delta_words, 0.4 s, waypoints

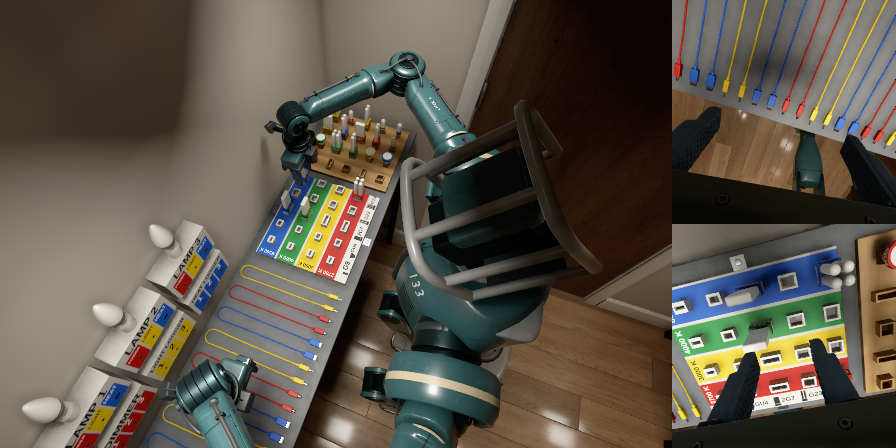R -124 871 643, 0 100 0, 37 1 93, 47. L -214 812 68, 0 100 0, 27 0 96, 110. Base. Camera 1045, -3 87 48, 100 4 0

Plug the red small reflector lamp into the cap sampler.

R right 12 down 42 away 162 tipaway 0 L right 0 B500500500
